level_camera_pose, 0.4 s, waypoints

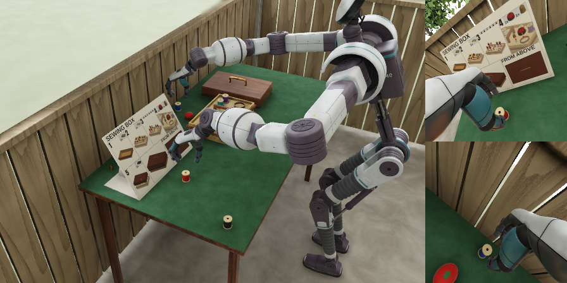R -182 1062 1933, 1 100 0, -95 1 30, 58, tips 21 19 153, 30 97 155, 6 97 154. L -101 1050 1352, 0 100 0, 98 0 -22, 58, tips 21 -19 153, 30 -97 154, 6 -97 154. Base. Camera 1158, 0 58 81, 100 -1 0
R454765733501600500405501530058t500500500i500500500m500500500 L475762588500600500598500478058t500500500i500500500m500500500 B500500500

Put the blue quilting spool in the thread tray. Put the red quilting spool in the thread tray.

R453769732501600500405501530059 L472768583500600500598500480058
